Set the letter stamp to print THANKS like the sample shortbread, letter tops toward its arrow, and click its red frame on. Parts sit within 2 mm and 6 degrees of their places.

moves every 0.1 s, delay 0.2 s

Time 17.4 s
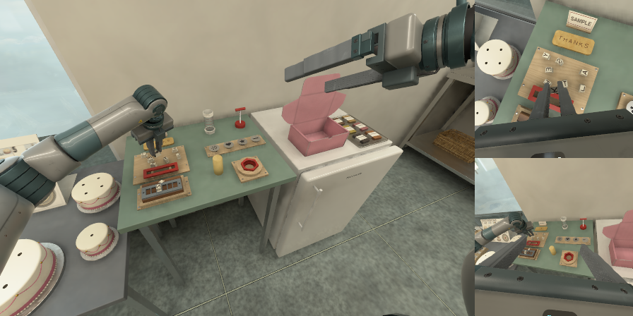C543 R537539348441550563581535547128e639562311 L419624390469592525562499578018e385577309

L504499467499476499500e501488503
L504500467499477499500e499486502
L504499467500477499500e499486502
L504499467500477500500e499485502
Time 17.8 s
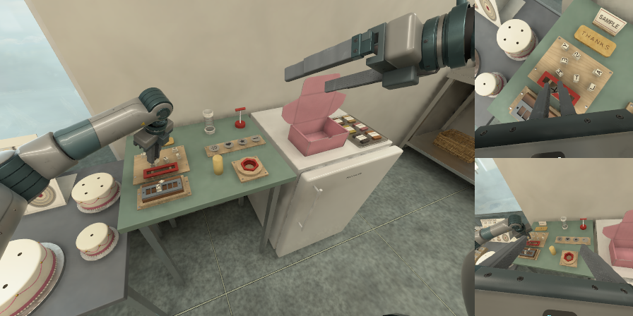C543 R537539348441550563581535547128e639562311 L420624379464592516539500592018e384573310

L504499467499476500500e500487502
L504500467499476500500e500486502
L504500467499476500500e498488500
L504501468500476500500e498487500
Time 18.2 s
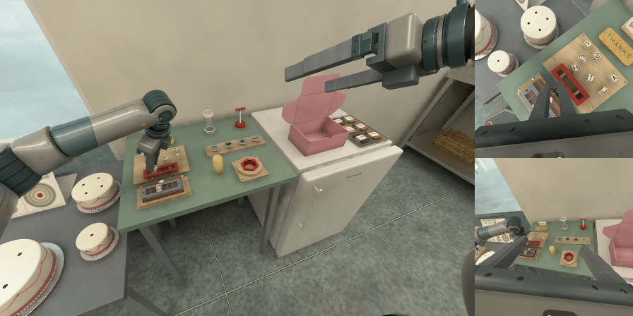C543 R537539348441550564581535547128e639562311 L422624369461592506513499599018e383568310

L504502469500477499500e498488500
L504502473500478499500e498486500
L503503478500480499500e500486501
L502504485499485500500e502487502
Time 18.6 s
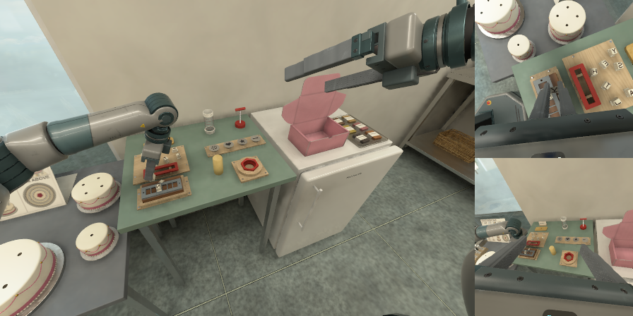C543 R537539348441550563581535547128e639562311 L423625358461592495485499599018e382564310

L501507491499491500500e501490501
L501508496e501494501
L500505498
hold
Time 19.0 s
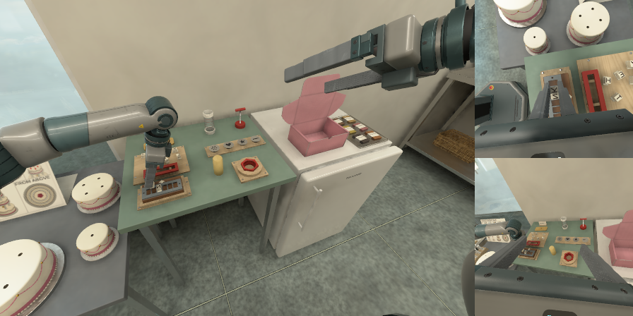C543 R537539348441550563581535547128e639562311 L424627352463592487467500594018e382560310

L499500499
hold
hold
L498504498
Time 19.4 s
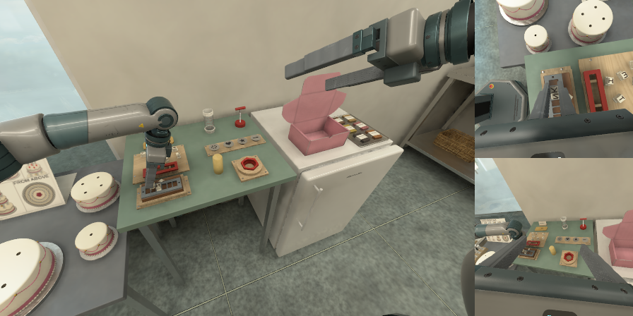C543 R537538348441550563581535547128e638561312 L425627352463592487466500594018e382557310

L498508498e500499500
L498510498e500497500
L499508499e501492501
L499506499e502492501
L500505499e502493501
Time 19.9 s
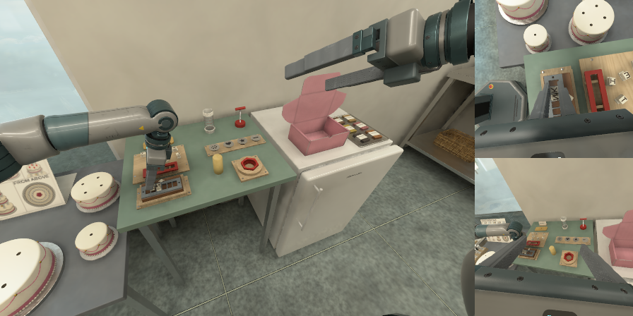C543 R537538348441550563581535547128e638561312 L424629352463592486466500594018e382557310

L500505499e502493501
L499505499e502493501
L499503499e502494501
hold
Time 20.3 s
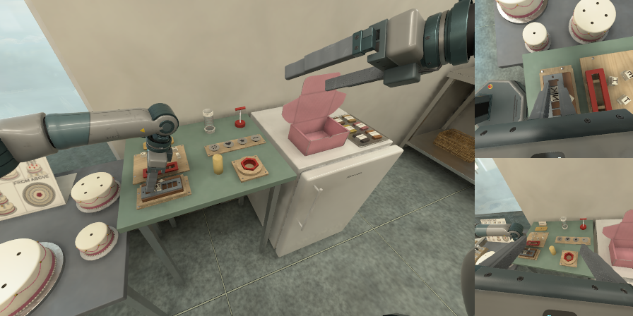C543 R537538348441550564581535547128e638561312 L424632352463592487466500594018e382555310

hold
hold
hold
L499500499500499500510
